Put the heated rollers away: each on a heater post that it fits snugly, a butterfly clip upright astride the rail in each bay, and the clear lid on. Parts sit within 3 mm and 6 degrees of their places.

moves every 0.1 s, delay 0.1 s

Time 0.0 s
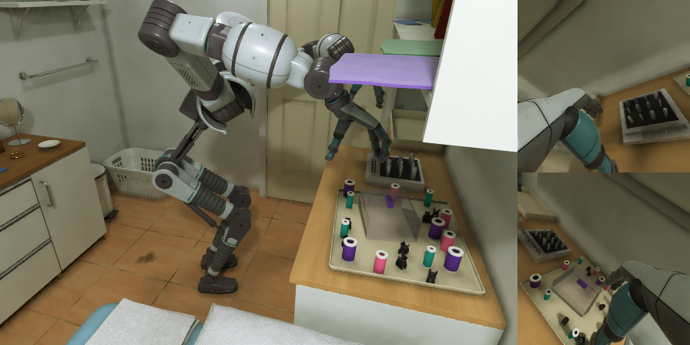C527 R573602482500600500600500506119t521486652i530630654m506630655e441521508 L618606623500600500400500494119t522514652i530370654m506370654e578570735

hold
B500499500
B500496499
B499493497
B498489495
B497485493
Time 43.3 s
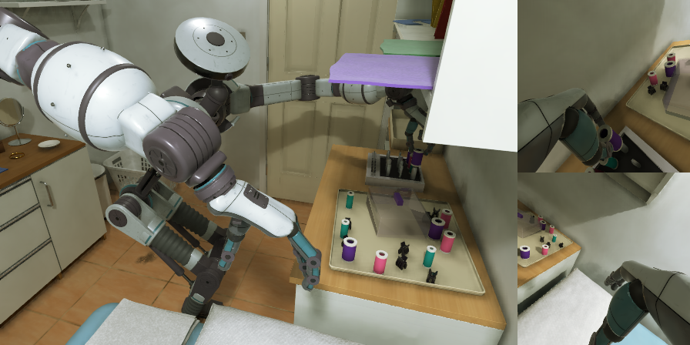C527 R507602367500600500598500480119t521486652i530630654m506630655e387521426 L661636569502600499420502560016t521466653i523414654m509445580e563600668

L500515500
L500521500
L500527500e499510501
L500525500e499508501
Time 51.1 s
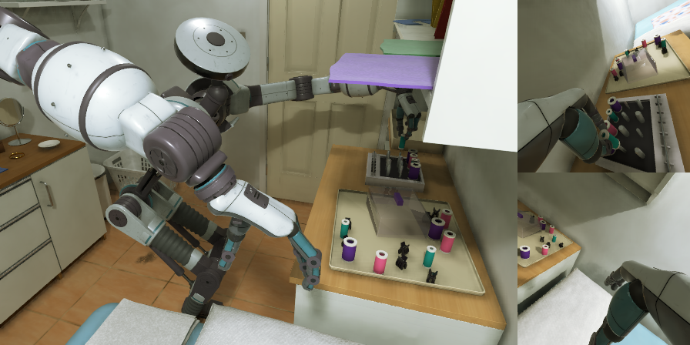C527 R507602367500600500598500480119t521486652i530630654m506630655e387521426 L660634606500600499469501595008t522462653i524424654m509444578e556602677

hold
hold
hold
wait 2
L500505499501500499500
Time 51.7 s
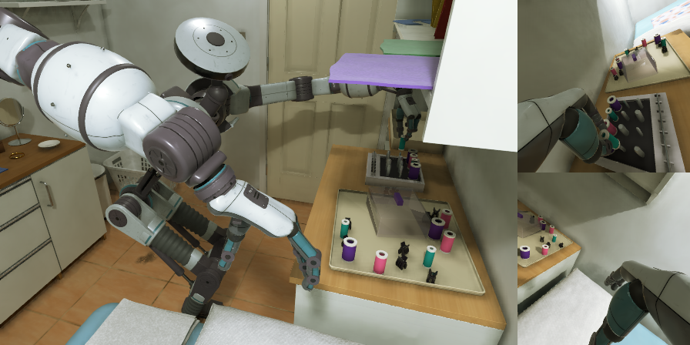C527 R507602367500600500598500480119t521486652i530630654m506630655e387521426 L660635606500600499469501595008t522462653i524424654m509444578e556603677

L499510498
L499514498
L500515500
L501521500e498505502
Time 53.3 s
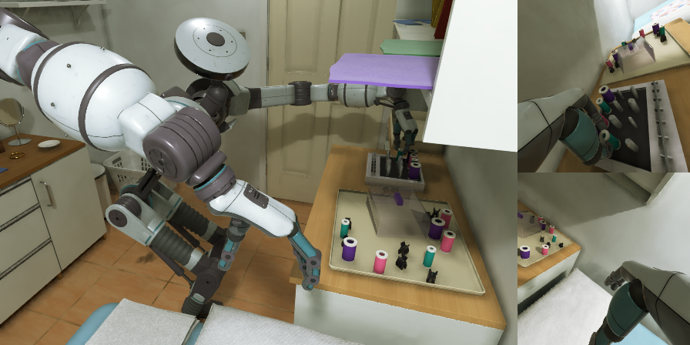C527 R507602367500600500598500480119t521486652i530630654m506630655e387521426 L660650605501600500469500595015t521467653i523419655m509444578e555608678

L490481484t500507500i499491500m500502509
L482481469t500510500i499489500m500502509e500491501
L474487457t500507500i499492500m499500508e501493500
L471491450m499499505e502495498
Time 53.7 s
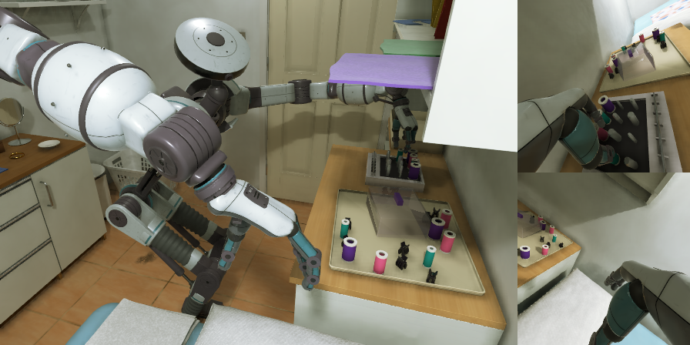C527 R507602367500600500598500480119t521486652i530630654m506630655e387521426 L655644597501600500469500595027t521476653i522409655m509447588e555606679

L470495449m500499504e503499496
L470497449e506498493
L470499450500501501500
L470500450
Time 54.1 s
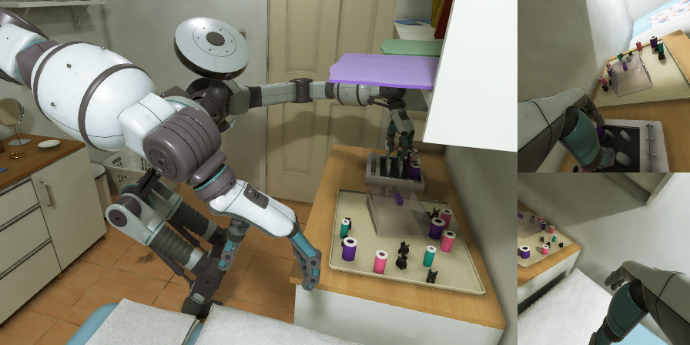C527 R507602367500600500598500480119t521486652i530630654m506630655e387521426 L641642574501600501469499595031t521478653i522407655m509446593e557605676

L470499449
L470500449e510497486
L470500449
L470500449
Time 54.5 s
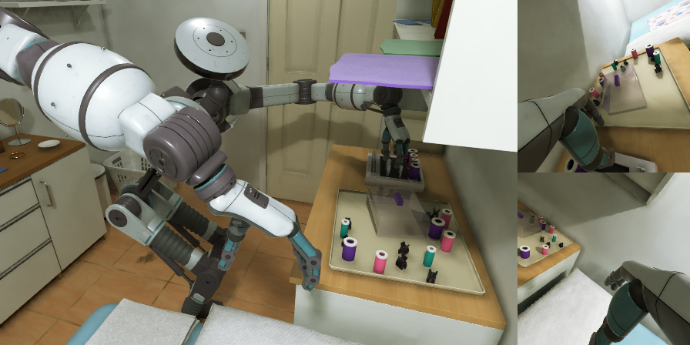C527 R507602367500600500598500480119t521486652i530630654m506630655e387521426 L629642553501600501469499595031t521478653i522407655m509446593e561604670

L470500449499501500500e514498478
L471500449
L470500449
L470500449
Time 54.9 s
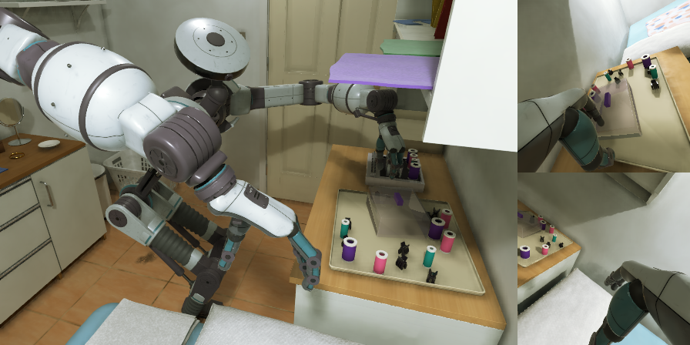C527 R507602367500600500598500480119t521486652i530630654m506630655e387521426 L619642535501600501470500595031t521478653i522407655m509446593e566603663

L470500450e515496469
L470500449e515494466
L470499449e515495463
L470500449e514498462
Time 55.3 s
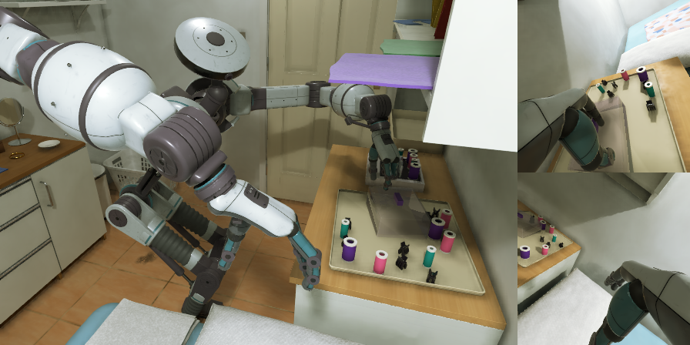C527 R507602367500600500598500480119t521486652i530630654m506630655e387521426 L607642515501600501470500595031t521478653i522407655m509446593e572602650

L470500450500501500500e513498461
L470500450e512497459
L470501449e511497457
L470500449499500500500e510497454
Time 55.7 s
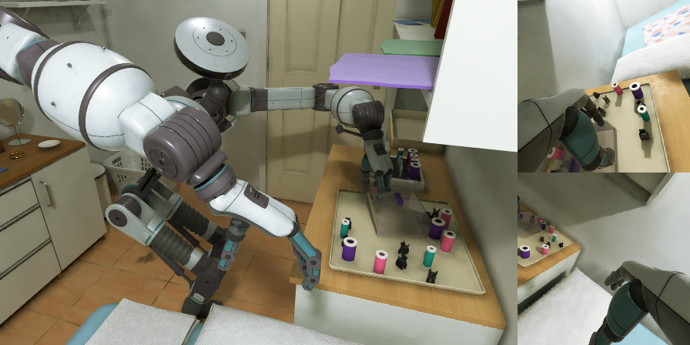C527 R507602367500600500598500480119t521486652i530630654m506630655e387521425 L594642494500600501471499596031t521478653i522407655m509446593e577601634

L470500449e508498453
L470501449e506498452
L470501449499501500500e504498451
L470504450e502499452
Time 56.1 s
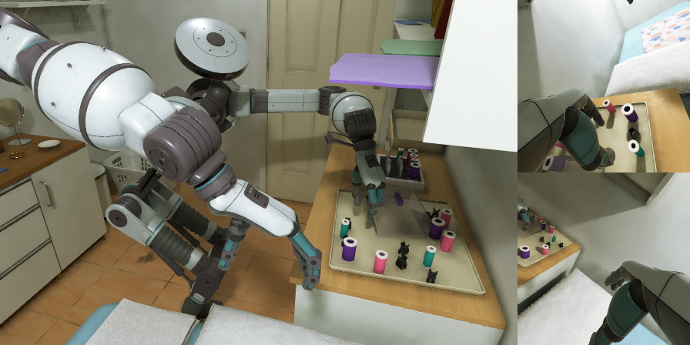C527 R507602367500600500598500480119t521486652i530630654m506630655e387521426 L581642471500600500471500596031t521478653i522407655m509446593e581599609

L473508454
L479512464
L486517476
L493518489
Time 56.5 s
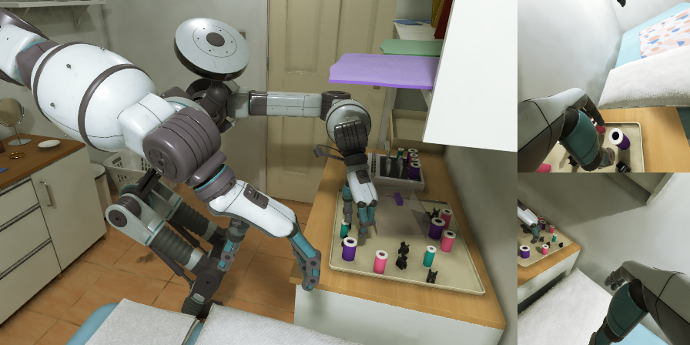C527 R507602367500600500598500480119t521486652i530630654m506630655e387521426 L572647455500600501472499596031t521478653i522407655m509446593e581601594

L498515497
L501508501
L501502501
hold
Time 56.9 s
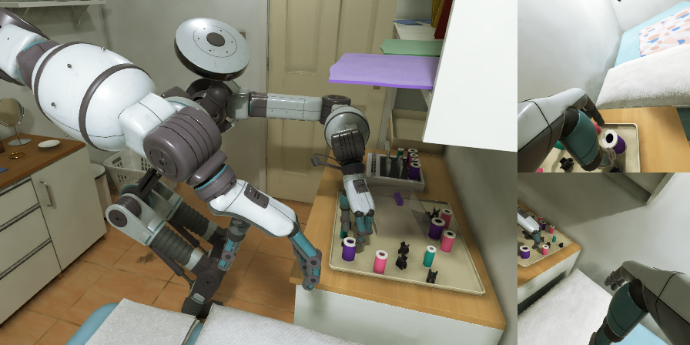C527 R507602367500600500598500480119t521486652i530630654m506630655e387521426 L572651455500600500472500596031t521478653i522407655m509446593e580604593

hold
hold
L499508500
L498515499t500498500i500502500e499506498
L498517499t500495500i500505500e499506499
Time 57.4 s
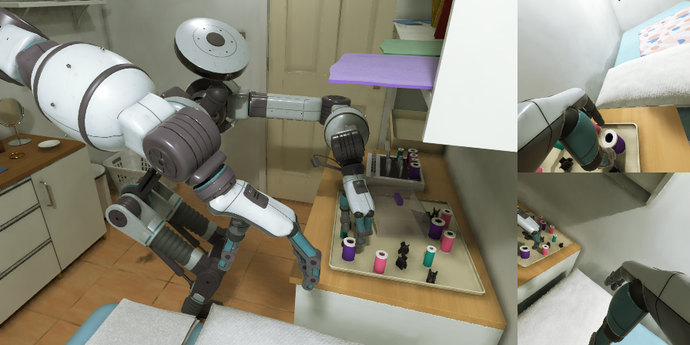C527 R507602367500600500598500480119t521486652i530630654m506630655e387521426 L571654455500600500472500596031t521478653i522407655m509446593e580606593

L499512499500501500500
Lt500496500i501505500
L500503501500500500500t500497500i501505500
Lt500497500i501505500
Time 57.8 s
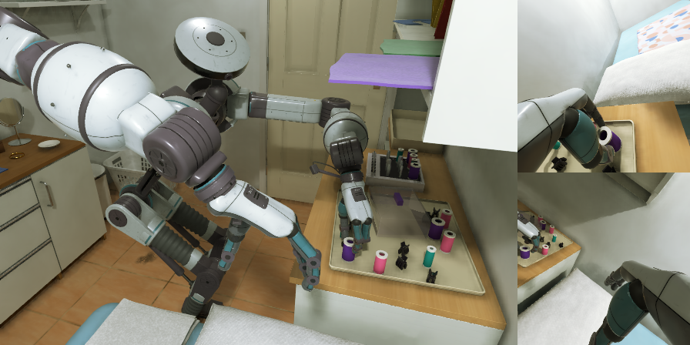C527 R507602367500600500598500480119t521486652i530630654m506630655e387521425 L571657455500600500472500596022t521472653i523413655m509446593e580607593

Lt500497500i500505500
Lt500497500i500502500
Lt500498500i500503500
Lt500493499i501508498m500500497
Lt501488497i502513496m500501496
Lt501487497i502513496m500500496
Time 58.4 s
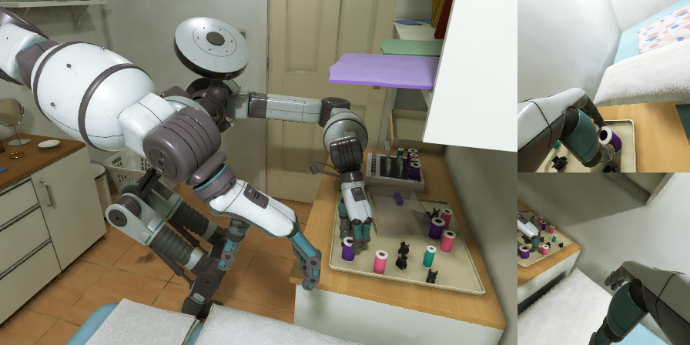C527 R507602367500600500598500480119t521486652i530630654m506630655e387521425 L571657455500600500472500596019t521471653i523417655m509446592e580607594

L500493500t501485497i502513497m500500496
L500481500m500500496
L504467505m500500496
L509456514i502514497m500500496e502475513
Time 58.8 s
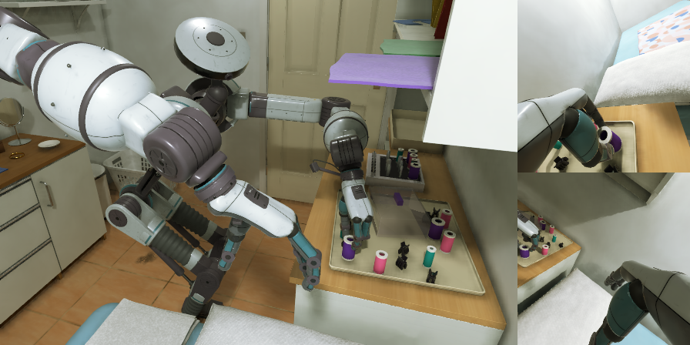C527 R507602367500600500598500480119t521486652i530630654m506630655e387521425 L571654455500600500472500596018t521470653i523417655m509446586e580605594

L516455526e502474524
L522462537m500500496e501480535
L527474545e500490543
L531483550e498495548
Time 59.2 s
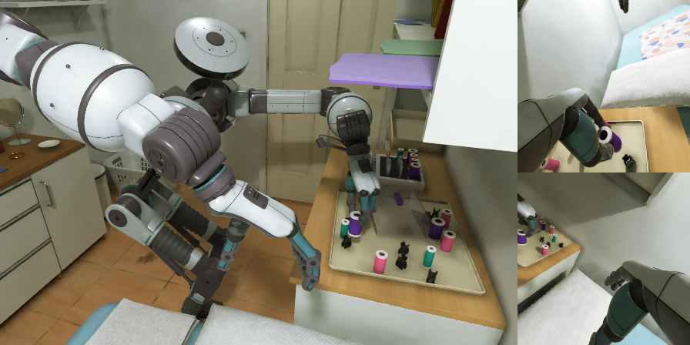C527 R507602367500600500598500480119t521486652i530630654m506630655e387521425 L576638464500600500472500596017t521469653i523417655m509446582e581597602

L532490551501499501500m500498498e497500547
L532494551e494501549
L532498552e493504546
L532498552e491503545
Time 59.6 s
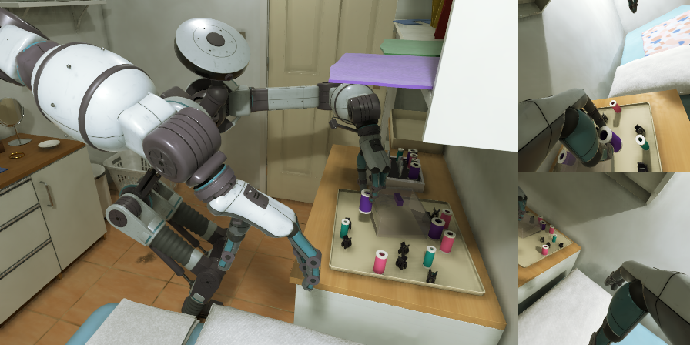C527 R507602367500600500598500480119t521486652i530630654m506630655e387521426 L591632487500600500471500596018t521469653i523417655m509444578e579596627

L531502552e490506543
L532500551500499500500e488504541
L532500551e487505539
L532499552e486504538
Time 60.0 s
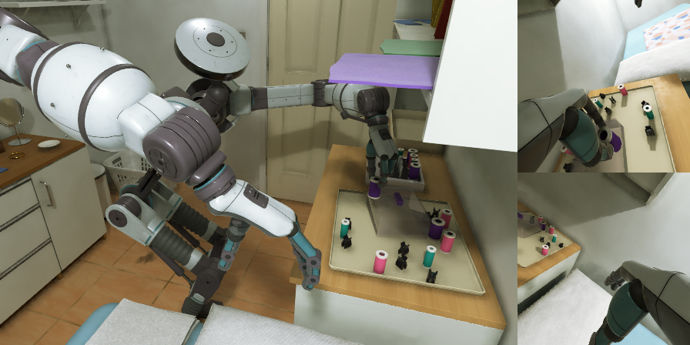C527 R507602367500600500598500480119t521486652i530630654m506630655e387521426 L602632505500600500471500596018t521469653i523417655m509444578e576598640

L532500552e486504535
L532501552e486504532
L532500551e486503529
L532499551e486502527
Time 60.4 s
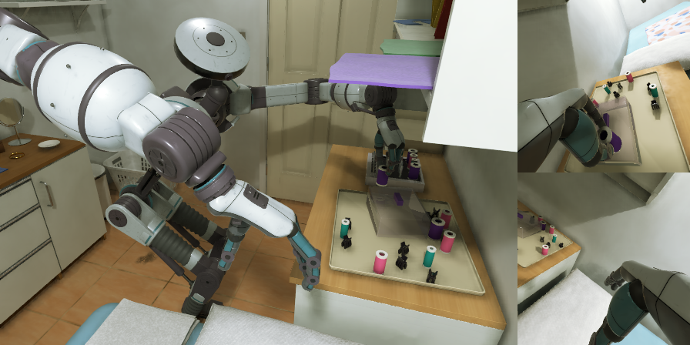C527 R507602367500600500598500480119t521486652i530630654m506630655e387521425 L615632526500600500471500596018t521469653i523417655m509444578e570600655

L532499551e487502524
L531501551501499500500e487503523
L532500552e488502520
L532500552e489502517
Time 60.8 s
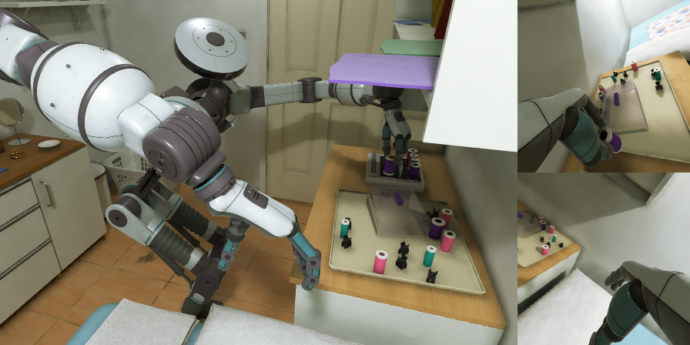C527 R507602367500600500598500480119t521486652i530630654m506630655e387521426 L629632549500600500470500595018t521469653i523417655m509444578e563602668

L532500551e490501515
L531501551e491501513
L532500551500499500500e493499511
L532499552
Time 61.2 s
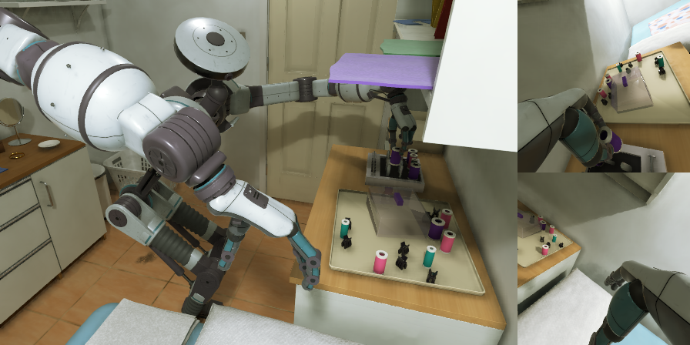C527 R507602367500600500598500480119t521486652i530630654m506630655e387521426 L642632570500600500470500595018t521469653i523417655m509444578e559602673

L530501549
L528500545
L522503535
L515504524
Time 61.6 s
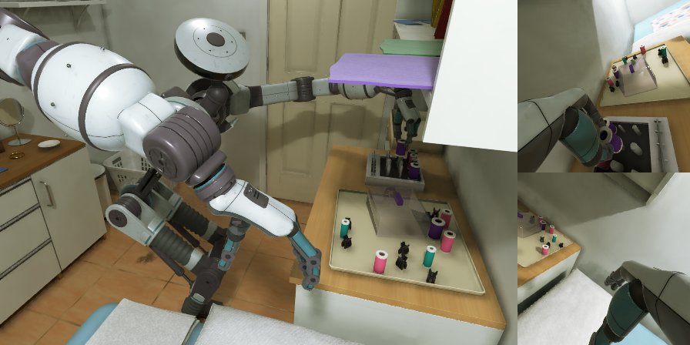C527 R507602367500600500598500480119t521486652i530630654m506630655e387521426 L653633587500600499469501595018t521469653i523417655m509444578e558603675

L508506512e500498500
L503506505
L501504501
L500503500
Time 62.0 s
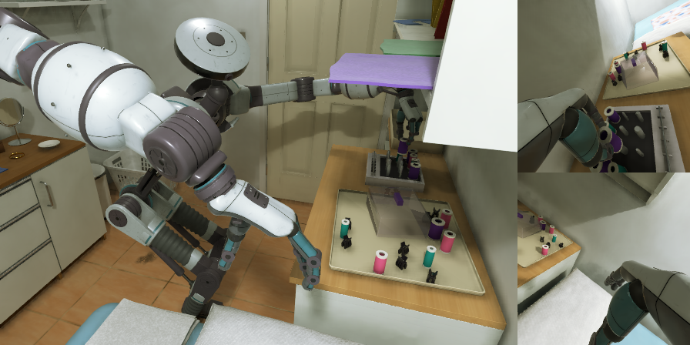C527 R507602367500600500598500480119t521486652i530630654m506630655e387521426 L657635594500600500469500595018t521469653i523417655m509444578e558603675

hold
hold
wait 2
L499504499500500499500
L499509499
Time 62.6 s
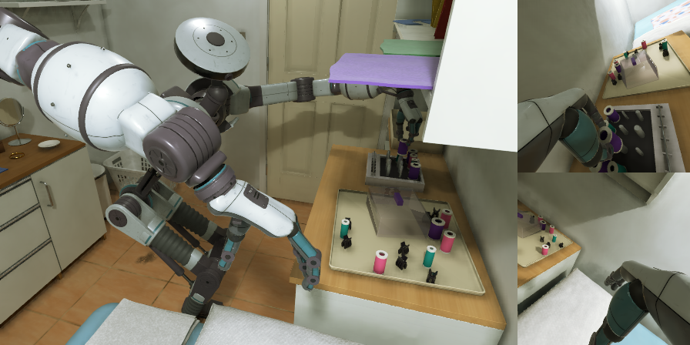C527 R507602367500600500598500480119t521486652i530630654m506630655e387521426 L657635594500600500469500595018t521469653i523417655m509444578e558603675

L499514500
L500515500
L500521500
L500526499
